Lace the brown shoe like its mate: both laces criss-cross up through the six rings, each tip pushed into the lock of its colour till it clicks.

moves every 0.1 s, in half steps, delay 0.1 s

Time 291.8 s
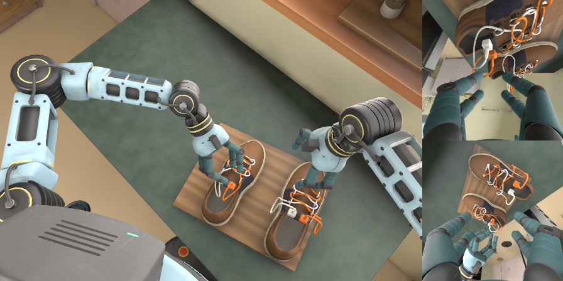C568 R539673306476597501497501400070t519457631i519543631m481543631r481458631e576618232 L496700312542572445578503563031t518523631i519476631m481477632r481524631e399646343

L469420546t500515500i500485500m500485499r500514500
L460424543m500486500
L449436538
L437448529i500496500m500496500
L430456523r500502500e444482479
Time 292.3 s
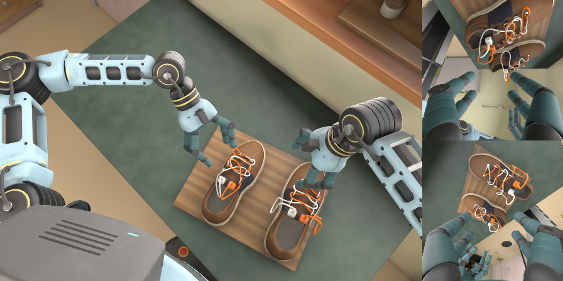C568 R539673306476597501497501400070t519457631i519543631m481543631r481457631e576618232 L489685321542572445578503563059t518538631i519463631m481463631r481536631e391641342

L425462519
R500498492 L423464519
R502498486 L423466517
R503500480 L426466516
R506500477 L430468515
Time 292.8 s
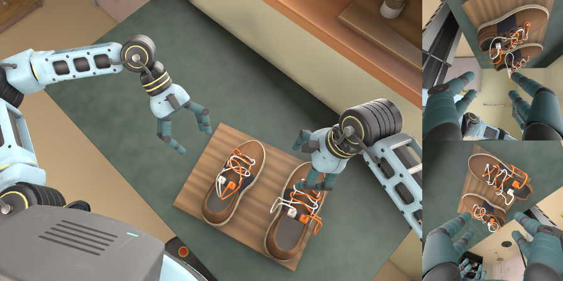C568 R539673305476597501497501400070t519457631i519543631m481543631r481457631e576618231 L474678325542572445578503563060t518538631i519462631m481462631r481537631e378639336

R507500473 L443474512
R507500473 L459482508
R507500473e504500478
R507500473 L489496501
R505500472
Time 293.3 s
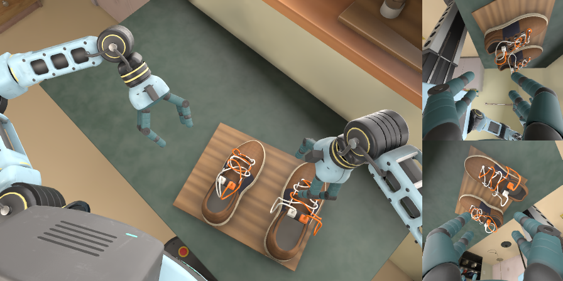C568 R540673300476597502497501400070t519457631i519543631m481543631r481457631e578619227 L465673328542572445578503563060t518538631i519462631m481462631r481537631e371639332

R505498474
R504498478
R503498482
hold
hold
